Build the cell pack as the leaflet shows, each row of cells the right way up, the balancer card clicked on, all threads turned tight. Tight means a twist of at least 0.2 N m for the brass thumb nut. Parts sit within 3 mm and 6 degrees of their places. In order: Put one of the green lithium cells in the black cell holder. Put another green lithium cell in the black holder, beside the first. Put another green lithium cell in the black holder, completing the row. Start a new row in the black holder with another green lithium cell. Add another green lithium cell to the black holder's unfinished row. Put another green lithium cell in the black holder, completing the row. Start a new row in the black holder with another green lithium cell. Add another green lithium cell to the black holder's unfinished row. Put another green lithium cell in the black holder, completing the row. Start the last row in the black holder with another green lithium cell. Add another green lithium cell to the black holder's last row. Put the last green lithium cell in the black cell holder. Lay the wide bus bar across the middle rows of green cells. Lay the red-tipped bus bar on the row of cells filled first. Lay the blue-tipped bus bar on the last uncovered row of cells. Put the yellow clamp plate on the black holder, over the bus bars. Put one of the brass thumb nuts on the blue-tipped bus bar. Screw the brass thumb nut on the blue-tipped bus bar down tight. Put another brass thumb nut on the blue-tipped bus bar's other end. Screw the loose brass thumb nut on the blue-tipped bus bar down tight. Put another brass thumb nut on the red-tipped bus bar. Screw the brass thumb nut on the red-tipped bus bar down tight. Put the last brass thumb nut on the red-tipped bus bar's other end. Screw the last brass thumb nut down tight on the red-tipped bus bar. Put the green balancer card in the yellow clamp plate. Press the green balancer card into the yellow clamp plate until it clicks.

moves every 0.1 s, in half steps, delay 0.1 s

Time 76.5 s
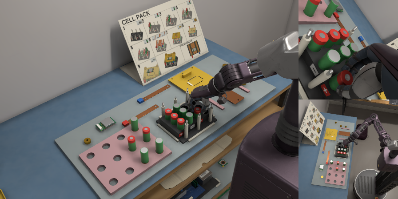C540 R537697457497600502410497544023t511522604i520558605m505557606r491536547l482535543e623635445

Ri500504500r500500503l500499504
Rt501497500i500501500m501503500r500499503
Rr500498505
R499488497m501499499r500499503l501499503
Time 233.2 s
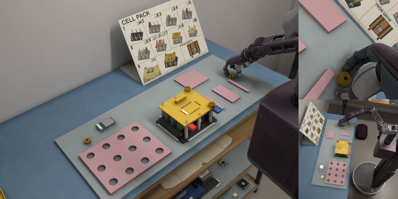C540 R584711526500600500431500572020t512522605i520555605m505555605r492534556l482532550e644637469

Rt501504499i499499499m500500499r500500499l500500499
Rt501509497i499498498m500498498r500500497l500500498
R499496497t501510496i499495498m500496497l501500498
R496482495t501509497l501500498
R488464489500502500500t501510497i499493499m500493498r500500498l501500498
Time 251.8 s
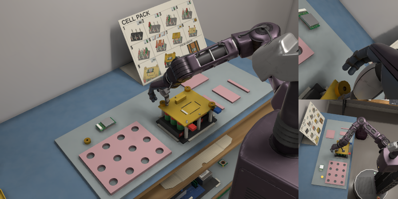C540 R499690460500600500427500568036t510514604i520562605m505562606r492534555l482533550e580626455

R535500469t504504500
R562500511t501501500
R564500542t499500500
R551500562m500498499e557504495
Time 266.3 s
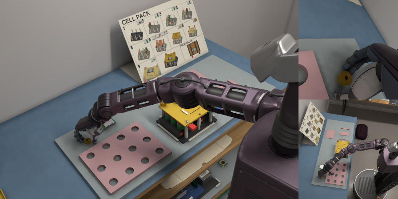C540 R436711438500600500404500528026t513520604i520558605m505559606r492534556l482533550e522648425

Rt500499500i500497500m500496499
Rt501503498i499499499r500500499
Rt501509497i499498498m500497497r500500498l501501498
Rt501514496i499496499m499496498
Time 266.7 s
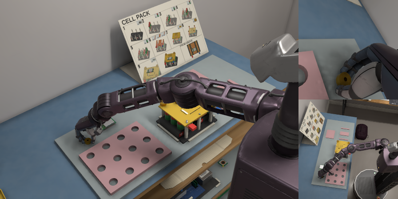C540 R436711438500600500404500528019t513522604i520554605m506553606r492534555l482533550e522648425

Rt501512497r500500498
R505490498i499495499m500495498r500500498l500500498
R513476498500496500500i499494498m500494498r500500498
R535466499500490500500r500500498l500500498
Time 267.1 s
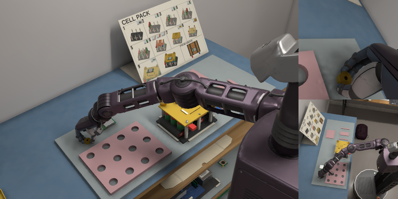C540 R436710438500600500404500527017t513524604i520555605m505554605r492534553l482534547e523646427

R564462499500482500500r500500498l501501498e564450571
R593464501500472500500e585444583
R607466499500464500500m500495498r500500498l500500498
R608468498498458499500
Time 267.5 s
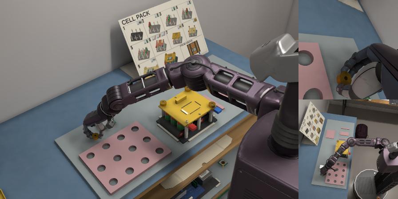C540 R449704439500600500401500514017t513524604i520554605m505553605r492534551l483534545e538636442

R599470497498458499500r500500498l500500498
R593472496499456497500
R591476497501456498500
R590476499501456498500t500510497r500501499l500501500
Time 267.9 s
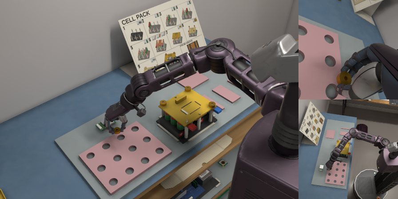C540 R468698439500600500401500486017t513524604i520554605m505553605r492534548l482534543e556634451

R585478499498458499500
R586476497498458499500
R586476497498458499500
R588476498498458499500r499501499
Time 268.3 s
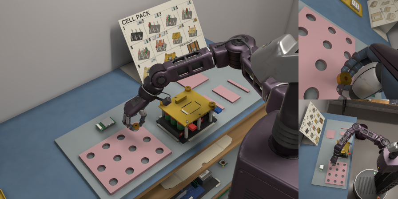C540 R485694439499600500409500459017t512524604i520554605m505553605r492535548l482535543e571635455

R590476499499456497500e571500507
R594476499501456498500
R599472497500456500500
R604474497498460499500
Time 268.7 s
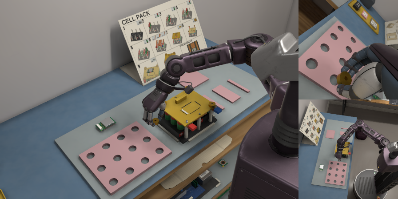C540 R502689439499600501424500435017t512524604i520554605m505553605r491536547l482535543e586635455

R604476497499464497500
R588484498499472497500
R567492498500480500500
R542498498498488499500
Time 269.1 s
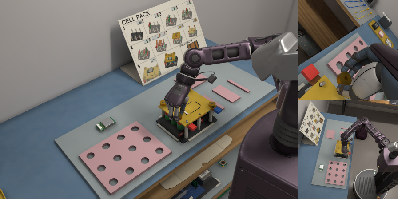C540 R521685439500600500439500420017t512524604i520554605m505553605r491536547l482535543e599635454

hold
hold
R498498499501500498500
hold
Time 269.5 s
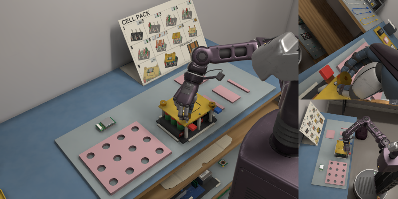C540 R524685439500600500442500418017t512524604i520554605m505553605r491536547l482535543e601636453

hold
R501500498
R499504497
R499510497499500497500
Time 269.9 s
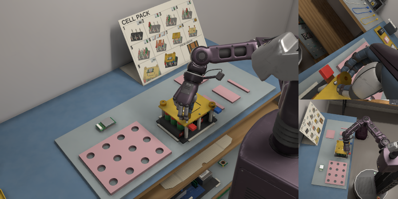C540 R525685439500600500442500418017t512524604i520554605m505553605r491536547l482535543e601636453

R499512497
R499512497
R499512497
R499512497
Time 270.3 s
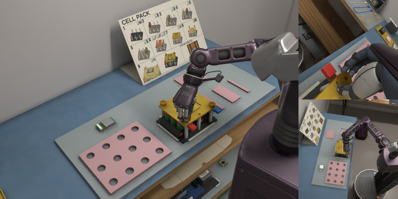C540 R525688439501600500442500418017t512524604i520554605m505553605r491536547l482535543e600636453

R499512497
R501512498e502498501
R501508498
R499498497
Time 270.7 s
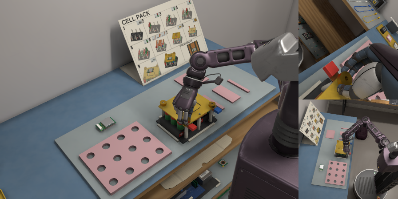C540 R524690439501600500442500418017t512524604i520554605m505554605r491536547l482535543e600636453

R501498498
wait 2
Rt502510498
hold
Rt502509498m500495498
Rt501504499i500498499m500498499
Rt500499500i500501500m500501500
Rt500497500i500503500m500502500
Rt500495500i500504500m500504500
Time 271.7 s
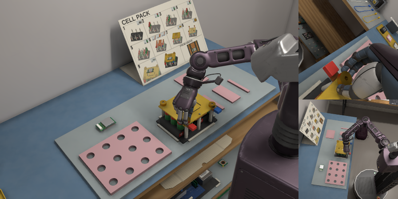C540 R524690439501600500442500418020t512523604i520556605m505555605r491536547l482535543e600636453

Rt500494500i500506500m500507500r500499502l500500501
Rm500507500r500498505l500500503
Rt501498500m500504500r500500504l500499503
R498498499m500501500r500500502l501498505
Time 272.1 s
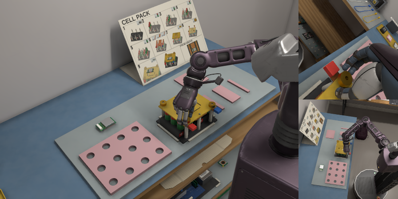C540 R525690439501600500442501418032t512517604i520562605m505563605r491534551l482535545e600636453

R485498508r500500502l501498503
R468496521501502503500
R464496508l500500502
R476496478r500500502
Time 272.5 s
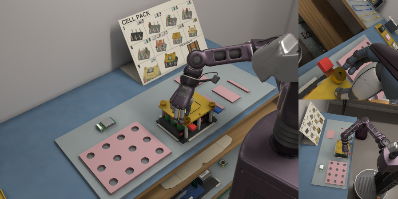C540 R521689442500600500442500419032t513517604i520562605m505562605r491534553l482533548e597636454

R510498453
R546498445t500499500r500500502
R568500467
R572500489t510505501
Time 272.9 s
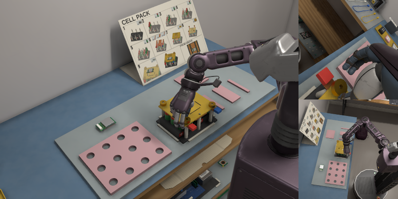C540 R526689434500600500442500419038t508511604i520562605m505562605r491534555l482533550e602637453

R540498522
R499500547t502502500
R460500556t499500500
R435500549t499500500
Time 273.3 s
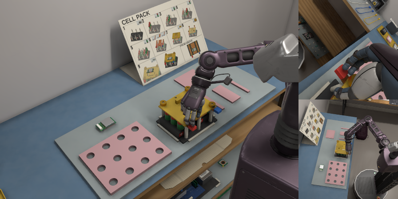C540 R530689439500600499442500419034t514517604i520562605m506565606r491534555l482533550e606637452

R428500527m498492499
R436502500i498494500m499493499
R473502465502500501500m500498500e482492504
R511498442
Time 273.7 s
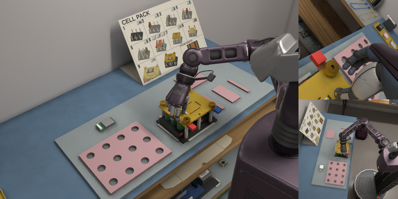C540 R517690442500600500442500418032t513517604i520562605m505561605r491534555l482533550e594637455

R549496440m500501500
R568498450
R568500480t507503500
R553498511t508508500
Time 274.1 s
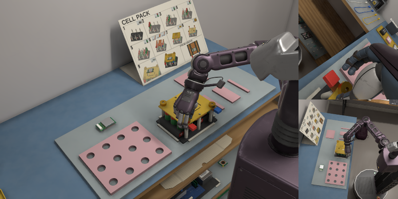C540 R528690434500600501442500418034t511515605i520562605m505562605r491534555l482533550e605637452

R514498542t502502500
R474500556
R443502551
R425500541e429498518
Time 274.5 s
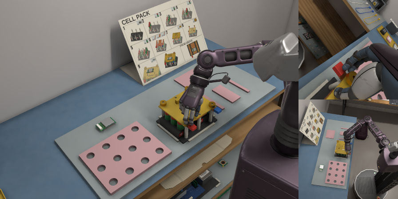C540 R527689441500600500443500418037t513517604i521565606m507569606r491534555l482533550e602637453

R434502512m498491498e440494513
R455502478i498493499m500497499
R497500446i499499500m500499500
R535496435m500501501
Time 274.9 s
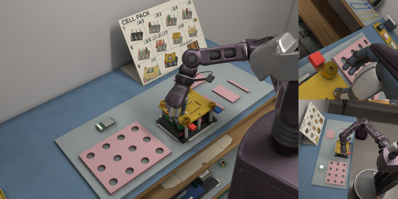C540 R518690440500600500442500418032t513517605i520561605m505561605r491534555l482533550e594637455

R563498448
R572498469
R557498497t509508500
R528498531t503504500
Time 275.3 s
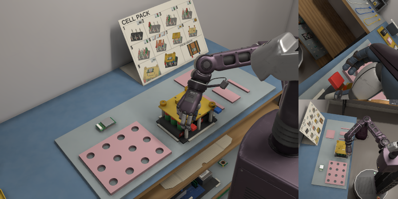C540 R529689434500600501442500419034t512515605i519562606m505562606r491534555l482533550e604637452

R486502554t500501500
R451502560
R431500542m500499499e430496519
R427502522m499491498
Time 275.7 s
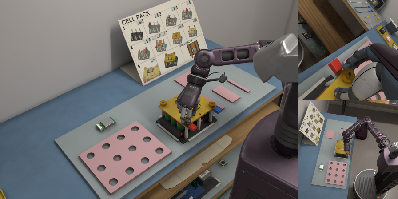C540 R524689443500600500442500418037t513517605i521568606m505565606r491534555l482533550e599637454

R451502489i499493499
R484500455m500499500
R526496439
R556496439
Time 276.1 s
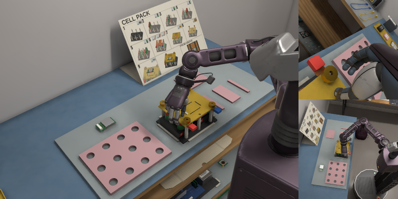C540 R519690438500600500442500418032t512517605i520561605m505561605r491534555l482533550e596637454

R569498465i500501500
R568500489t509505500
R538498523t505506500
R499500547t501502500
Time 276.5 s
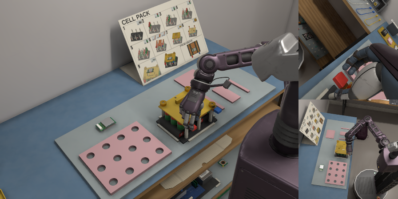C540 R531689435499600501442500419033t513516604i520562605m505562605r491534555l482533550e607637451

R460502556e456494515
R435502549
R427500529
R436502500i498494500m499494499
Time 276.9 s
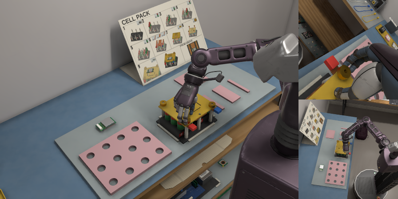C540 R522690444500600500442500418034t513517605i521565605m506563605r491534555l482533550e597636454

R472500464i499496500m500499500
R511498442
R548496442
R570498451
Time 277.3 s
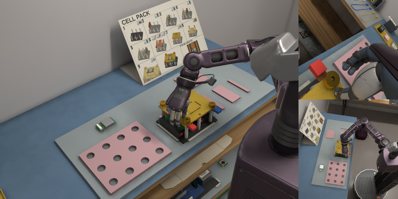C540 R521690436500600501442500419035t507514604i520561605m505562605r491534555l482533550e598637454

R568500480
R553498511t508507500
R514500542t502502500
R474502556e469496511
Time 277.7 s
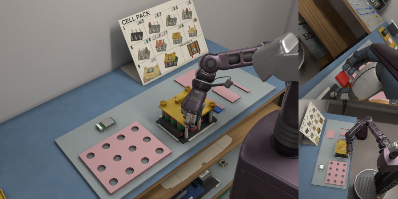C540 R531689437499600501442500419032t513517605i520561605m505562605r491534555l482533550e607637451

R442502553
R425498541
R434500512m498491498
R458502477i498493499
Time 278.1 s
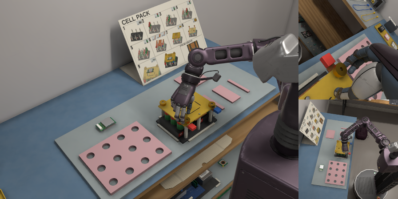C540 R520690444500600500442500418033t513517605i520563606m506562605r491534555l482533550e595637454

R499500447i500499500m500499500
R535498435
R560498448m500501500
R570498468
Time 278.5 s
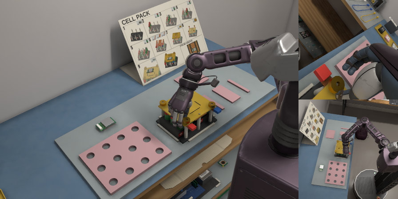C540 R523690435500600501442500419039t506510604i520562606m506561605r491534555l482533550e600637453

R557498497t508508500
R528498531
R486500554t500501500e483494507
R451502560e448494515
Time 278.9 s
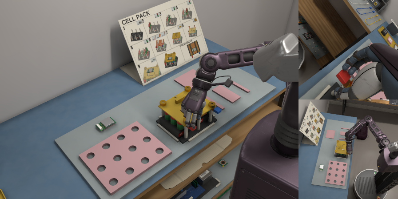C540 R530690439500600500442500419032t513517605i520562606m505562605r491534555l482533550e606637452

R436500538
R440502515m498491499
R459502500i498493499
Rm500499500
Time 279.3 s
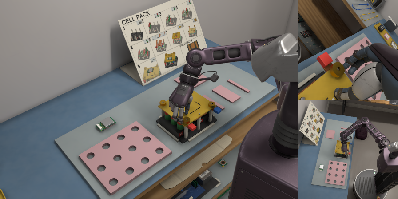C540 R520690443500600500442500418032t513517605i520562606m505562605r491534555l482533550e595636454

Ri500499500
hold
Ri500501500
R498498492
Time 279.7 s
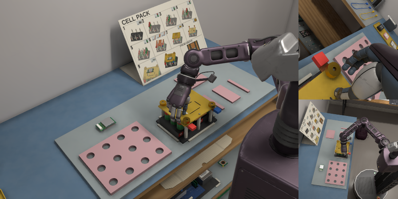C540 R519690443500600500442500419032t513517605i520561605m505562605r491534555l482533550e595636454

R495498472
R503498452
R531500444
R559500455
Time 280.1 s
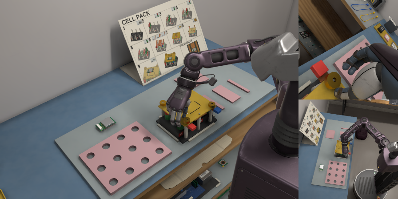C540 R520690436500600501442500418035t507514604i520562605m505562605r491534555l482533550e597636454

R571500477t506503500
R559498505t511508500
R516498538t504504500
R474500556t500501500e469494511
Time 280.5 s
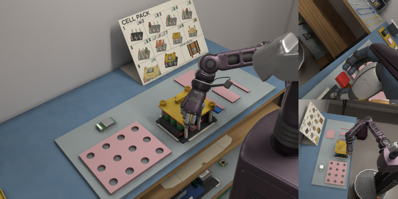C540 R531690437499600501442500419032t514517604i520562605m505562605r491534555l482533550e607637452

R442502553
R429500539
R434502508i499497500m499493499
R460500474i499495500m499498500
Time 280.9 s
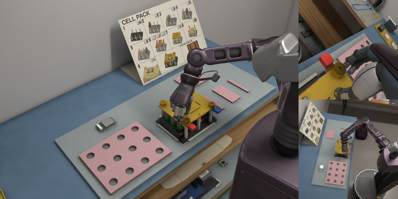C540 R519690444500600500442500418033t513517605i520563605m506562605r491534555l482533550e595636454

R503498445i500499500
R541498438
R566498450500500500500
R568500471t506502500
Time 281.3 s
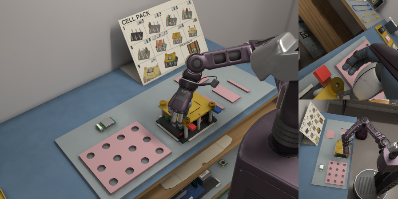C540 R523690435500600501442500418039t503510604i520562605m505561605r491534555l482533550e600636453

R555498503t511507500
R524498536t504504500
R480500557t501501500e477496508
R447502555t499500500e443492517
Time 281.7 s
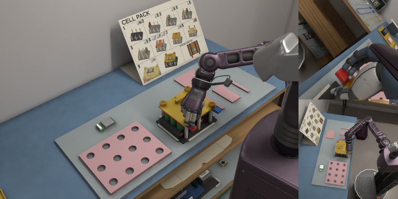C540 R530690439500600500442500418033t514517604i520562605m506564606r491534555l482533550e605637452

R426500539m500498499
R432502516i499498500m499492498
R459502480i498494499m500498499
R494500449i499498500
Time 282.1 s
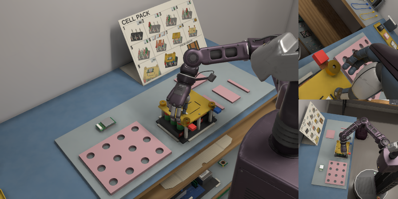C540 R518690443500600500442500418032t513517604i520562605m505561605r491534555l482533550e593636455

R535496435
R562496445
R572498473m500501501
R562500499t510507501
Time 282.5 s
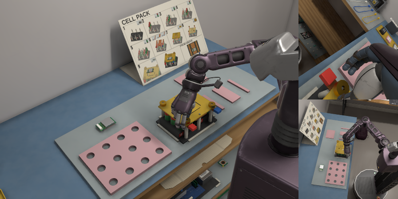C540 R527690434500600500442500418036t509513604i520561605m505562605r491534555l482533550e603636453

R524500531
R485500553t501501500
R449502556m500498499e446496516
R431502542m500495499e429494518
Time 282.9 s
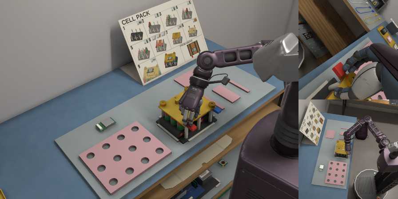C540 R527690441500600499443499418037t513517605i520564606m506569606r491534555l482533550e602636453

R431500515m499491498
R451500480m500497499
R493498451m500499500
R532498438m500501501
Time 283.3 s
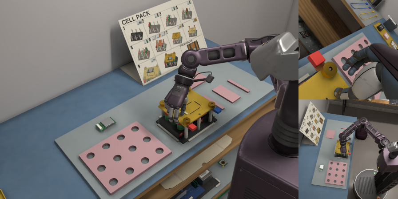C540 R518690440501600500442500418032t513517604i520562606m505561605r491534555l482533550e593636455

R561498447
R571498466m500501500
R561498497t510507501
R532498529t504505500
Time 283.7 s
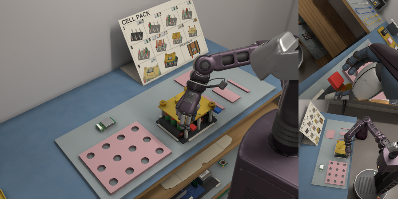C540 R529690434500600500442500418034t512515605i520561606m505562605r491534555l482533550e605636452

R488502555t501502500
R453502557t499500500e450496516
R430500541e429494518
R429502523m498492499
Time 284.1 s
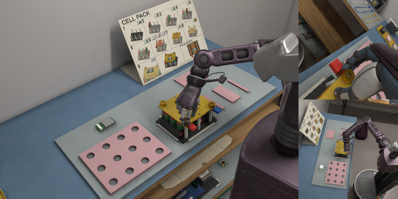C540 R526690442500600499443500418037t513517605i521565606m506568606r491534555l482533550e602636453

R450502487
R486500454m500499500
R528496436
R557496442
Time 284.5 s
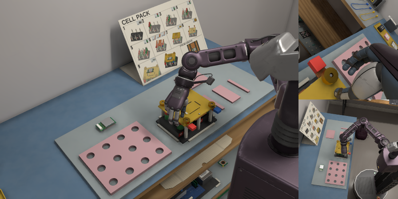C540 R519690437500600500442500418033t511516605i520562606m505561605r491534555l482533550e595636454

R571498466
R564500491t510506500
R534498525t507507500
R494500549t502502500
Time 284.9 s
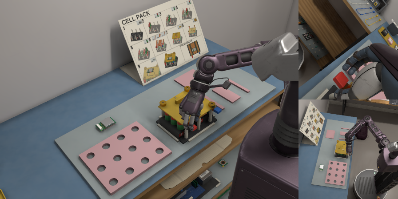C540 R531690435500600500442500418033t513517604i520562606m505562605r491534555l482533550e606636452

R454500559e453494515
R433502548t499499500e431494517
R427502522e431494515
R445502488
